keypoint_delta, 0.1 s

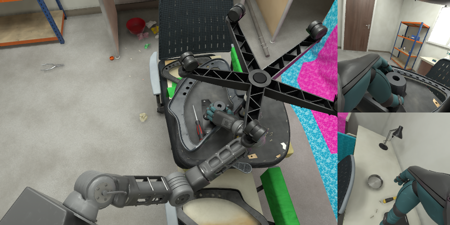R 102 701 -256, 0 100 0, 89 0 -46, 96, tips 15 -12 123, 21 106 124, 4 106 125, -13 107 122. L 194 979 573, -3 59 81, 98 20 -10, 53, tips 15 -11 124, 21 -78 125, 4 -80 126, -12 -77 122. Base. Camera 1890, -2 87 49, 100 3 0

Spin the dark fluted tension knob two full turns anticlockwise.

R500500500500501499500501499 L510500501466498504494503490t505453485i499525494m500517496r501507499 B500500500
